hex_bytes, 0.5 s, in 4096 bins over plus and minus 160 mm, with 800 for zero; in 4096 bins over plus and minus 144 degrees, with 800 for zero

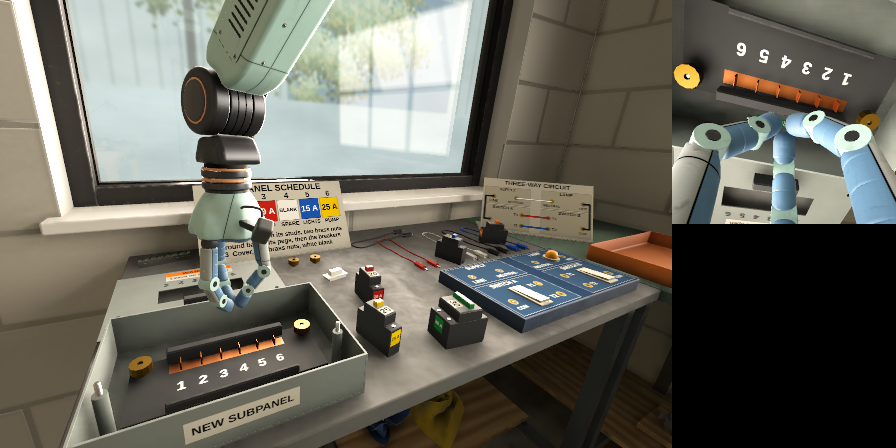R -134 231 375, 1 100 -8, -98 -1 -21, 5, tips 0 -11 147, 9 5 146, -9 5 146. Base. Camera 330, 1 30 95, 100 -5 0

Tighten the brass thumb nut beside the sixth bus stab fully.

79B5FB8028277ED5B5F56800800800800800800800800800800800800
